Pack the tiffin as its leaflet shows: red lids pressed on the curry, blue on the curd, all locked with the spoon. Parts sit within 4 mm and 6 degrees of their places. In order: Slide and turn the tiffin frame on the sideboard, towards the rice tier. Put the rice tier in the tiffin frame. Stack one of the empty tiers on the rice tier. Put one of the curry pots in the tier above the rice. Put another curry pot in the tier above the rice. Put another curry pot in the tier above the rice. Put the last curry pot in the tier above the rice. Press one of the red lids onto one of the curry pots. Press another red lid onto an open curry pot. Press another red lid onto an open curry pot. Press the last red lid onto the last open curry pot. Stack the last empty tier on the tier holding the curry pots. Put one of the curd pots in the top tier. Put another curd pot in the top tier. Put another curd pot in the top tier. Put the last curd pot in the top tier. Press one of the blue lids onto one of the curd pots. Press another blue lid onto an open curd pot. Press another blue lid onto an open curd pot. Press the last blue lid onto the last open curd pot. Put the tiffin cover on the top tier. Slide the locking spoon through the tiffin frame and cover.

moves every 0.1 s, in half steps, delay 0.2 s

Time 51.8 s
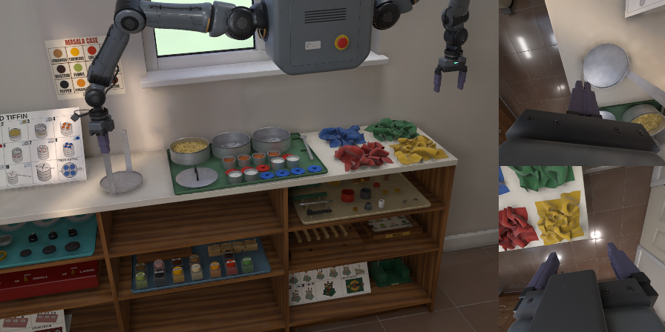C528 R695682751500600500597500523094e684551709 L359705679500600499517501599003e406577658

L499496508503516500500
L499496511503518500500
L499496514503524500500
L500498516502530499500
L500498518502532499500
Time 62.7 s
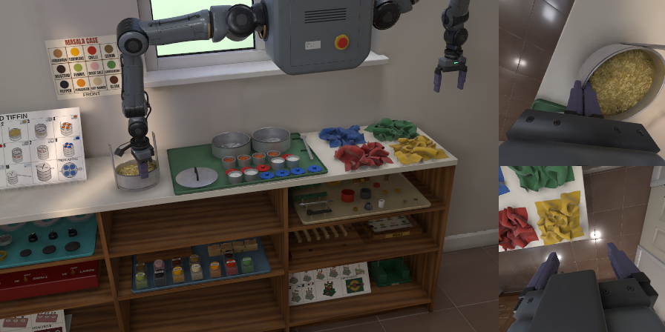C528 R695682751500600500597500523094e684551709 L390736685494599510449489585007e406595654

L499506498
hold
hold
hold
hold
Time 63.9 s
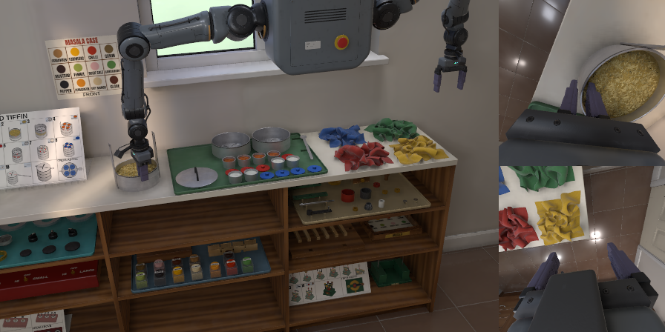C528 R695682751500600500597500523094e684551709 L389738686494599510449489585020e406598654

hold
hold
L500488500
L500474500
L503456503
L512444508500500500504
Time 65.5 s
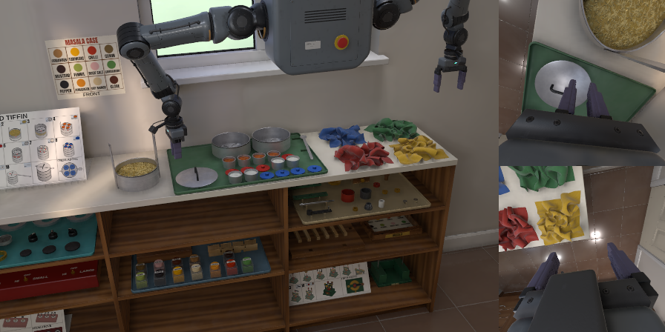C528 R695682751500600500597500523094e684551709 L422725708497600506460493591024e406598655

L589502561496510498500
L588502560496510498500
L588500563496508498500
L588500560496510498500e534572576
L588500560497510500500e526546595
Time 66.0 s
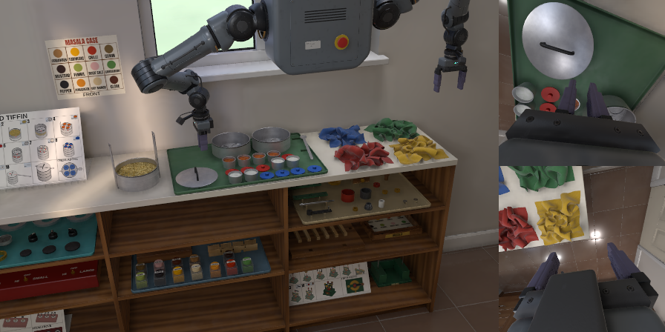C528 R695682751500600500597500523094e684551709 L447725725498600504468496595024e414628659

L585500560497508500500e526532601
L580504553496508498500e527524596
L568510545496508498500e527516584
L544516528e519508554
L521518513500502500500e510504525
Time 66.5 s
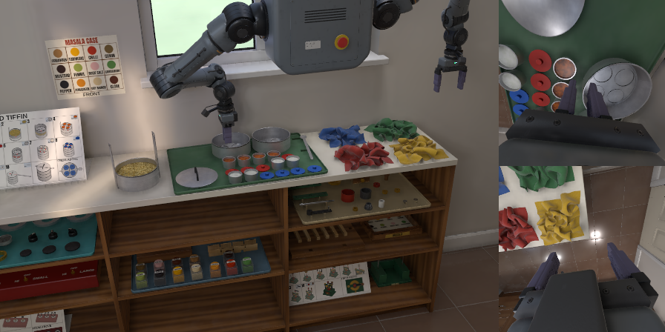C528 R695682751500600500597500523094e684551709 L470726741500600501476499597024e423642683

L507512502500502500500e504502507
L501502502
hold
hold
L500510500
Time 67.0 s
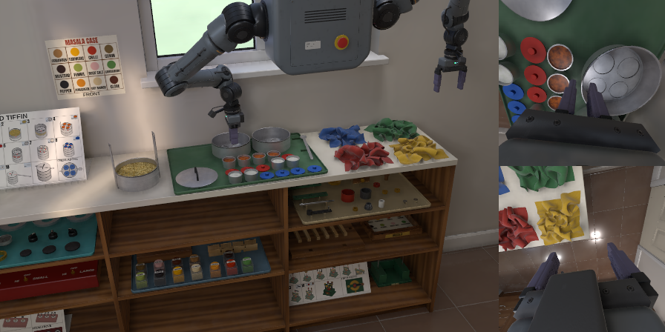C528 R695682751500600500597500523094e684551709 L475728744500600500478499598024e426643691

L500520500e498496504
L500532500e499494508
L498540501500498500500e504502505
L502536499
L502524499500500500476
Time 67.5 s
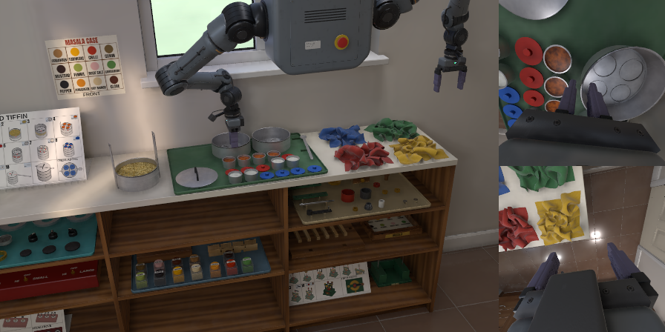C528 R694682751500600500597500523094e684550709 L475734744500600500478500597024e426642692

L498512501
L498506501
L500502500
hold
hold
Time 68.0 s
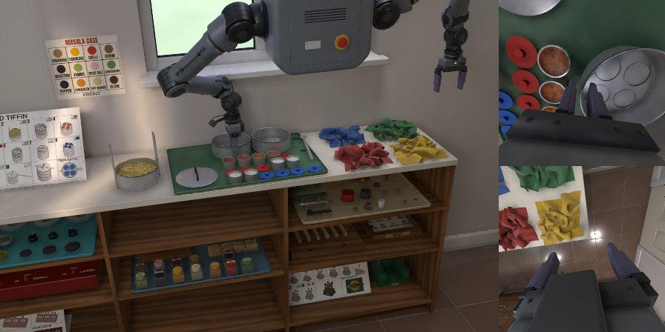C528 R695682751500600500597500523094e684551709 L475739744500600500477500597023e427644692

hold
L500500500
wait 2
L500488500
L499476498
L493456495503500500500
L490444485e471468493
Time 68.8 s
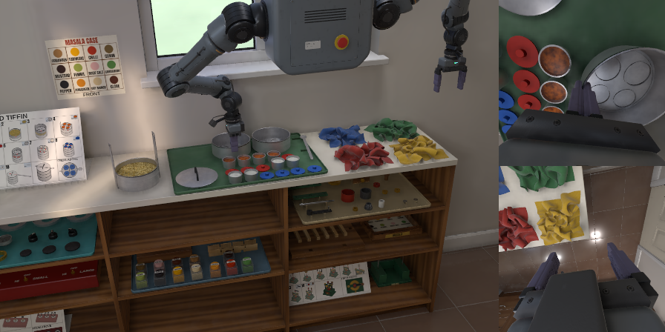C528 R695682751500600500597500523094e684551709 L475738744500600500477500597004e427644692

L478452464500498500500e461456481
L465468441500494500500e456452456
L455480423500492500500
L453486414500492500500
L450488414502492499500
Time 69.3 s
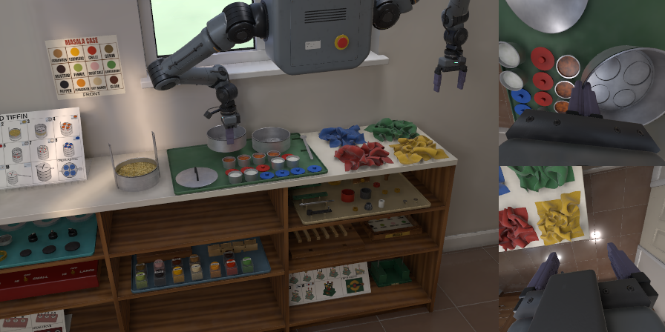C528 R695682752500600500597500523094e684550709 L470726736500600501475499597004e419635687

L449488413500492500500
L446486412500490500500
L449488413500490500500
L449488413500492500500
L450488414503492500500
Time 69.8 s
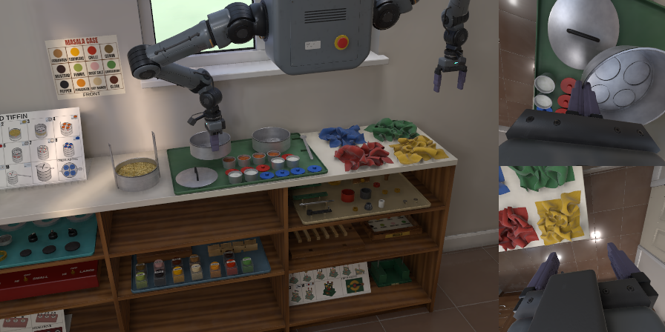C528 R695682751500600500597500523094e684551709 L456723712500600501467499594004e409616666

L449488413503492500500
L446488412500492500500
L444488416500490500500
L438488421500490500500
L429492426500492500500
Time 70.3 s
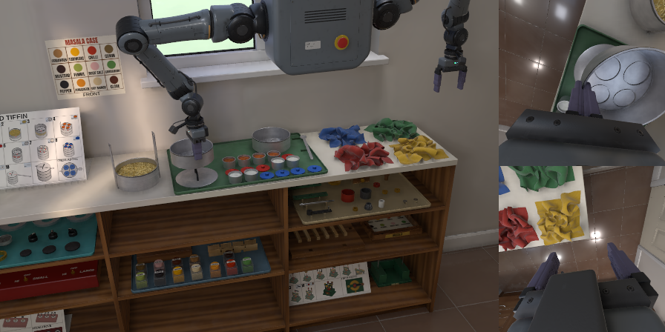C528 R695682751500600500597500523094e684551709 L442720687500600501460499592004e406591653

L421494435501492502500
L416496448501492502500
L409500461501492502500
L403502486501492502500
L407504509
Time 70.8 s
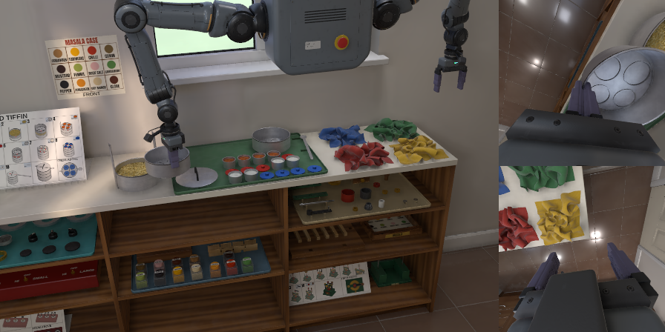C528 R695682751500600500597500523094e684551709 L421718668500600501452499588004e408575650

L421506533
L440506544501498502500
L459504539
L476502525
L489500512
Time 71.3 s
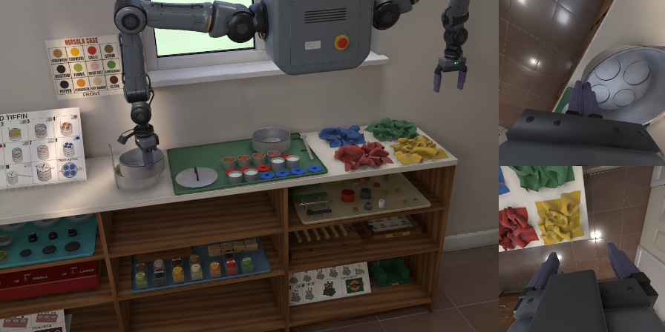C528 R695682751500600500597500523094e684551709 L399719672500600501449499586004e408577651

hold
hold
L495502507
L490504516
L485504525
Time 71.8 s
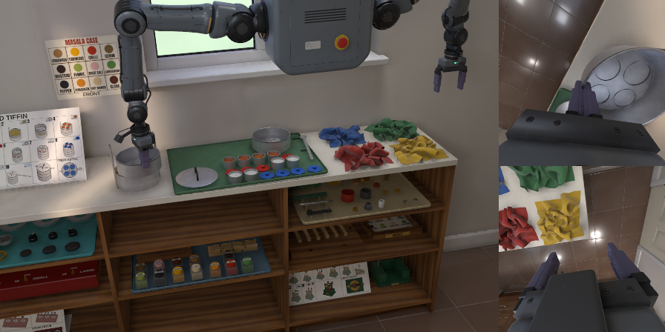C528 R695682751500600500597500523094e684551709 L396720675500600501449499586004e407579651

L481506534498500501500
L480506532
L484504528
L488504520
L489506515
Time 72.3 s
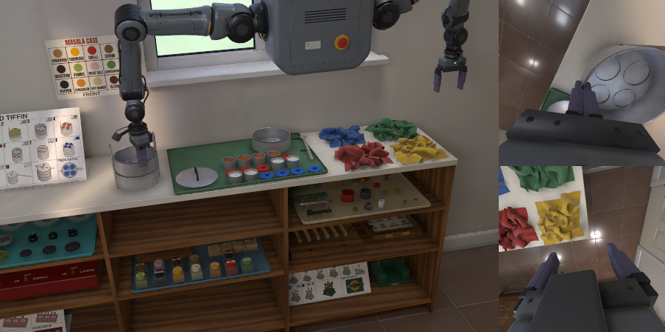C528 R695682751500600500597500523094e684551709 L391722683499600500449500586004e407584652

L495508509
L497510503500500500516
L499508498
hold
hold
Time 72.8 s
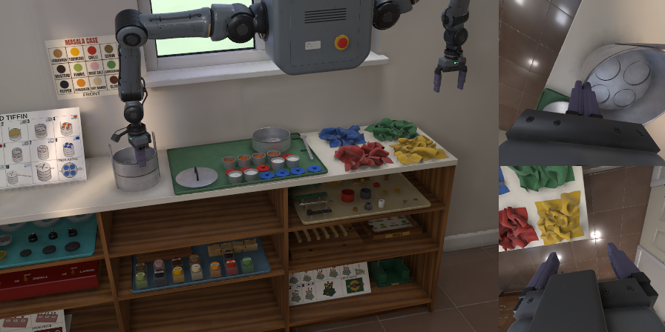C528 R695682751500600500597500523094e684551709 L389724686500600500449500586004e406588653

L500500500
hold
hold
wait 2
L500490500
L500476500
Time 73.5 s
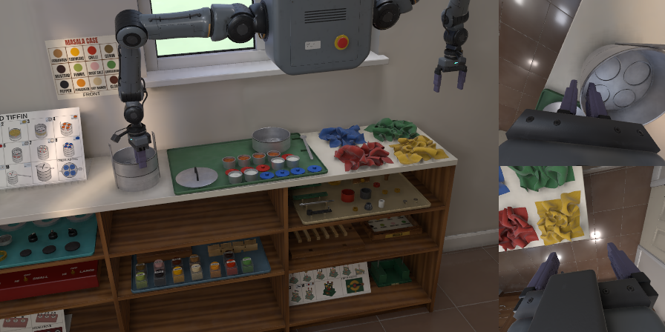C528 R695682751500600500597500523094e684551709 L389724686499600500449500586020e406588653

L501458502
L508448504500502500540
L523460512500506500540
L539480522500510500540
L558502533500516500540
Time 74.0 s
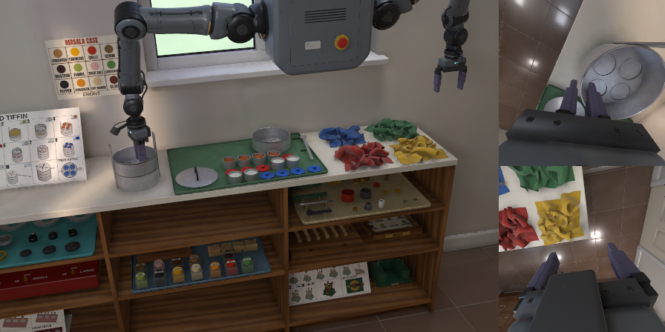C528 R695682751500600500597500523094e684551709 L390716686499600500449499586020e407581652

L574516540500520500540
L584522545499524498500
L586524548499524498500
L586524548502524499500
L586524545502524499500
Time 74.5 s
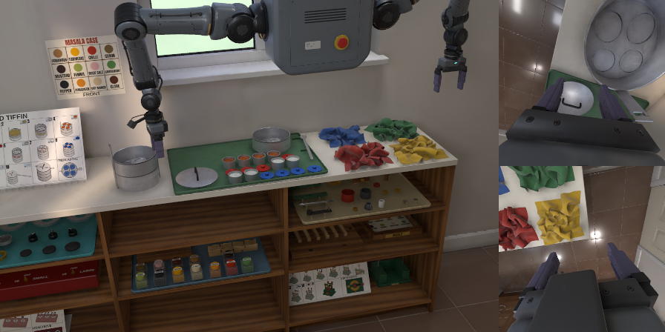C528 R695682751500600500597500523094e684551709 L407716695499600500464500593070e406584653

L586524545500526500500
L586522548500526500500
L585522547500524500500
L585524547500524500500
L588524547500524500500
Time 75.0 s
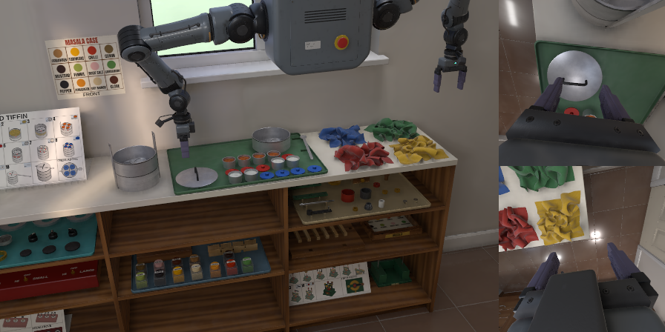C528 R695682751500600500597500523094e684551709 L431723708500600501487499599070e406603658

L588524547500524500500e524582548
L585524547498524501500e529578557
L582522546498524501500
L575526542500522500500
L562528532500518500500
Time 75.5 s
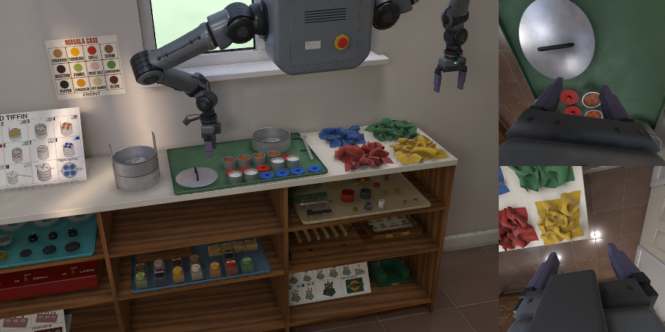C528 R695682751500600500597500523094e684550709 L455729721500600500511500599070e412626670

L538524521500512500500
L518520509500508500500
L504512502
hold
L500500500
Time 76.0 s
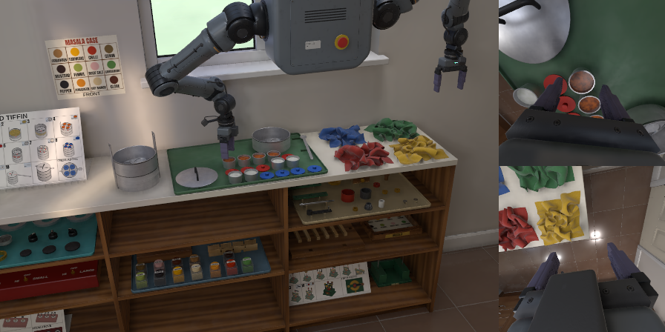C528 R695682751500600500597500523094e684551709 L469736729500600500526500597070e420639680

hold
hold
L500506500
L500516500
L502528499
